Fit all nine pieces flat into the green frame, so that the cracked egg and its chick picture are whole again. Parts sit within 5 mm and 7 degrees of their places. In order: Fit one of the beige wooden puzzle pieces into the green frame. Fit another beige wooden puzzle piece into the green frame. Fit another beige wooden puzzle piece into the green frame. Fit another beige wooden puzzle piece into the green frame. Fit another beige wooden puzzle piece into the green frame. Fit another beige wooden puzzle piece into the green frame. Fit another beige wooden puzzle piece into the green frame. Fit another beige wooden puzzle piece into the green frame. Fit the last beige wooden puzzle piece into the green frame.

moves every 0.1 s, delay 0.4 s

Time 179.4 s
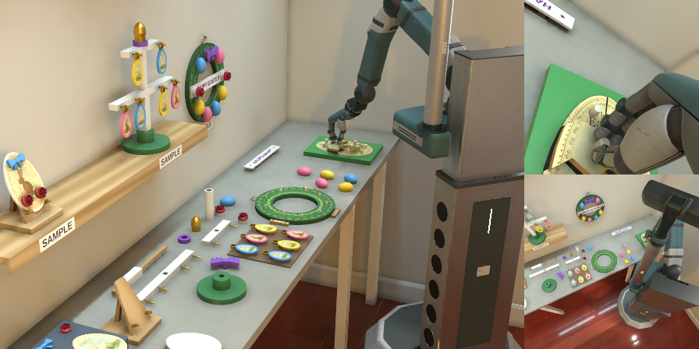C523 R571747927501600501435500576004t515536624i524556626m506554625e612611883

R500506500
R500506500
R500505500
R500504500
hold
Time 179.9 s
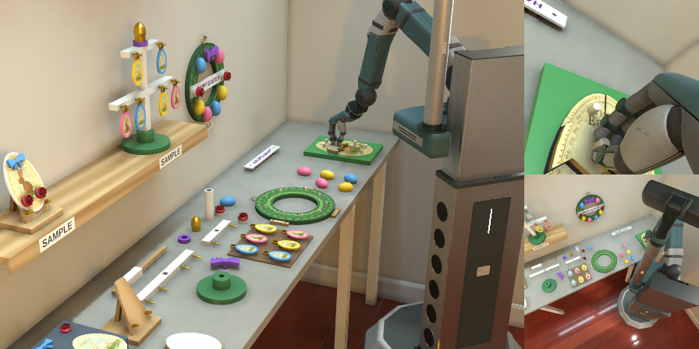C523 R571749927497600501438498579004t515536624i524556626m506554625e611613885

hold
hold
Rt500503499i500498499m500499500
Rt501500500i500499500m500499500
Rt500498500i500502500m500502500
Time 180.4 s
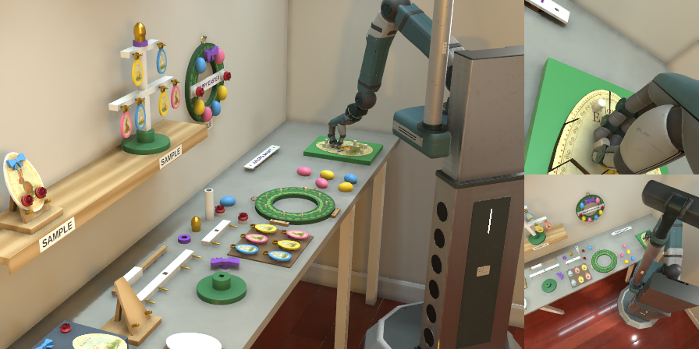C523 R571751928497600501438498579004t515536624i524556626m506554625e610615886

Rt500496500i500504500m500504500
Rt500494500i500508500m500509500
Ri500507500m500508500
Rt500498500i500504500m500505500
hold
Ri500499500
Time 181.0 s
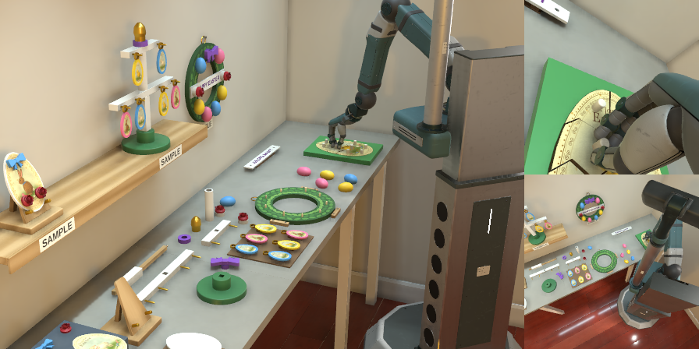C523 R571751927497600501438498579008t515534624i524558626m506556625e610615886

hold
R500498500
R500495500
R500492500
R500490500
R500487500
R500484500
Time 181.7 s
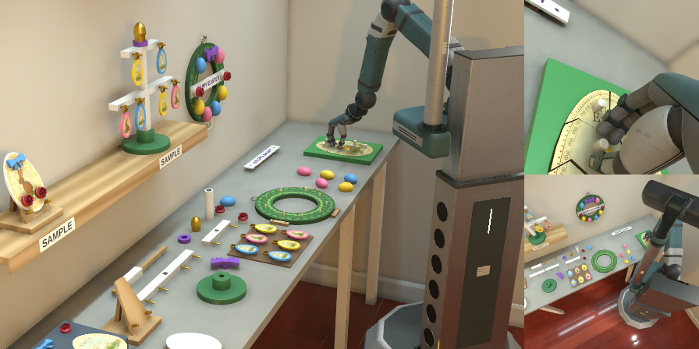C523 R571751927497600501438498579018t515530624i524563626m506563626e610615886

R504479499500501500500t500489500i500512500m500511500
R510474498501502501500t500477500i500522500m500523500
R520472498502503501500t500467500i500532500m500527501
R532473496503504501500t501470499i499530499m500532500
R538476496504505502500t501479498m500523499
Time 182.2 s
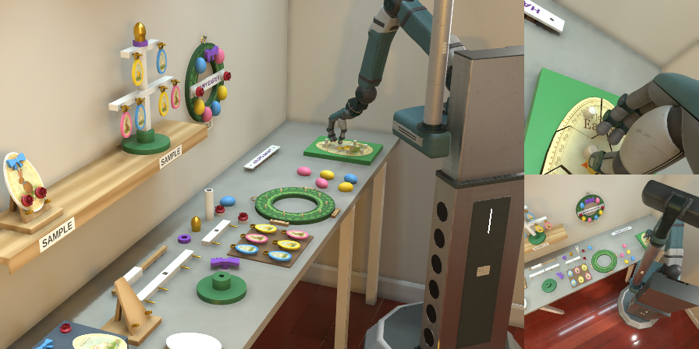C523 R571745928497600501438498579018t515530624i524563626m506563626e612610883

R539479495504506502500t500488498i500510498
R537482496503506501500t500494499i500504499
R533484497503506501500
R528487498503505501500
R523489498502504501500
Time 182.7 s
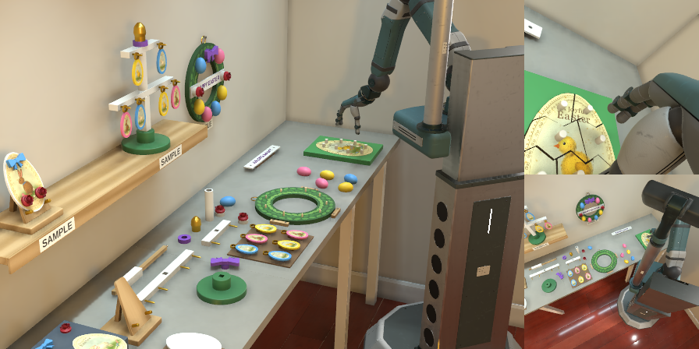C523 R583731926495600506443492582093t515494624i524602626m506602626e622598878

R519492499502503500500
R515494499501502500500
R510496499501502500500
hold
hold
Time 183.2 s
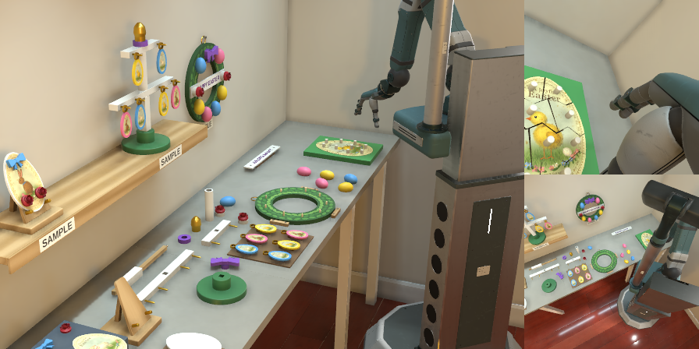C523 R599723924493599512452486587096t515488623i524605625m506606625e632590873

hold
hold
hold
hold
hold
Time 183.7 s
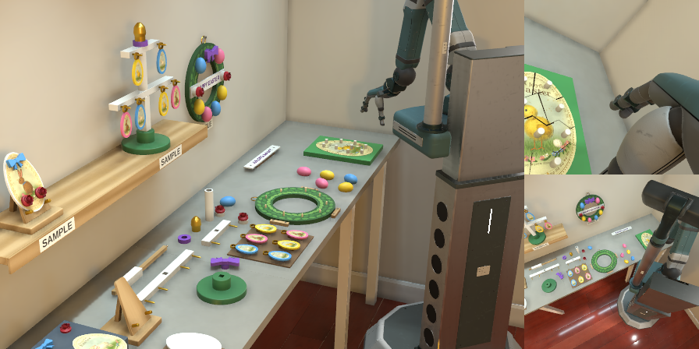C523 R603721924493599514454485588096t515488623i524605625m506606625e634589872

hold
hold
hold
hold
hold
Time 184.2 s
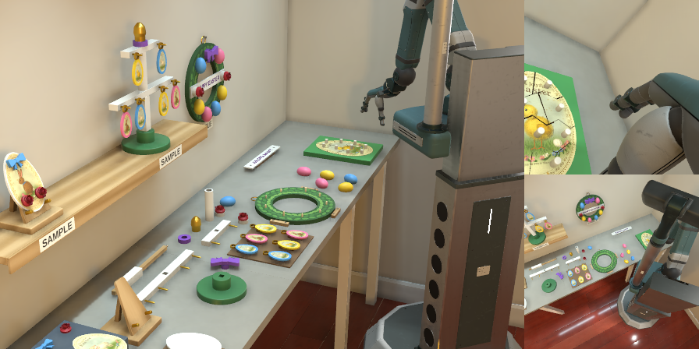C523 R603721924493599513454485588096t515488623i524605625m506606625e634589872

hold
hold
hold
hold
hold
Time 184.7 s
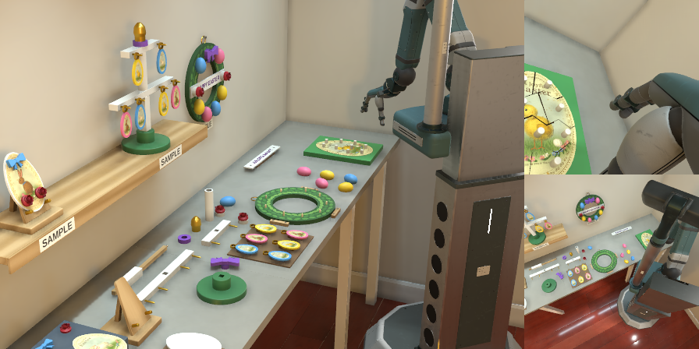C523 R603721924493599513454485588096t515488623i524605625m506606625e634589872

done
